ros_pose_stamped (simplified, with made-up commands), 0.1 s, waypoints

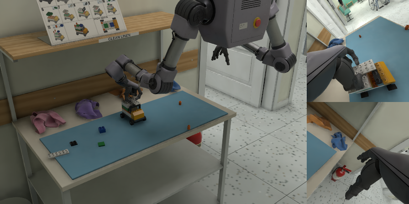R 330 -310 237, 0 0 -100, 100 0 0, 96, tips 15 -12 123, 26 105 124, 5 106 125, -16 106 122, -40 102 103. L 419 275 110, -11 5 -99, -13 99 6, 16, tips 15 -24 109, 23 -65 109, 5 -45 62, -12 -43 55, -28 -41 51. Base. Camera -998 1182 935, 72 -53 -44, -60 -80 -1
right_pose: {position: {x: 0.3300, y: -0.3104, z: 0.2374}, orientation: {x: -0.707, y: -0.707, z: 0.002, w: 0.000}}
right_gripper: {position: 0.0960}
right_thumb: {thumb_x: 0.0150, thumb_y: -0.0121, thumb_z: 0.1231}
right_index: {index_x: 0.0259, index_y: 0.1054, index_z: 0.1244}
right_middle: {middle_x: 0.0050, middle_y: 0.1063, middle_z: 0.1253}
right_ring: {ring_x: -0.0161, ring_y: 0.1062, ring_z: 0.1217}
right_little: {little_x: -0.0397, little_y: 0.1020, little_z: 0.1032}
left_pose: {position: {x: 0.4186, y: 0.2750, z: 0.1095}, orientation: {x: 0.065, y: -0.996, z: -0.027, w: 0.055}}
left_gripper: {position: 0.0156}
left_thumb: {thumb_x: 0.0147, thumb_y: -0.0243, thumb_z: 0.1090}
left_index: {index_x: 0.0225, index_y: -0.0650, index_z: 0.1093}
left_middle: {middle_x: 0.0050, middle_y: -0.0448, middle_z: 0.0623}
left_ring: {ring_x: -0.0118, ring_y: -0.0433, ring_z: 0.0555}
left_little: {little_x: -0.0278, little_y: -0.0406, little_z: 0.0506}
base: {forward: 0.0000, left: 0.0000, turn_left: 0.000}

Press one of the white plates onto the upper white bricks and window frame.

right_pose: {position: {x: 0.3299, y: -0.3104, z: 0.2373}, orientation: {x: -0.707, y: -0.708, z: 0.003, w: 0.000}}
left_pose: {position: {x: 0.4177, y: 0.2754, z: 0.1155}, orientation: {x: 0.065, y: -0.996, z: -0.025, w: 0.052}}
left_gripper: {position: 0.0178}
left_thumb: {thumb_x: 0.0147, thumb_y: -0.0223, thumb_z: 0.1090}
left_index: {index_x: 0.0225, index_y: -0.0670, index_z: 0.1093}
left_middle: {middle_x: 0.0050, middle_y: -0.0449, middle_z: 0.0632}
left_ring: {ring_x: -0.0117, ring_y: -0.0434, ring_z: 0.0554}
left_little: {little_x: -0.0274, little_y: -0.0397, little_z: 0.0515}
base: {forward: -0.0003, left: -0.0003, turn_left: 0.000}
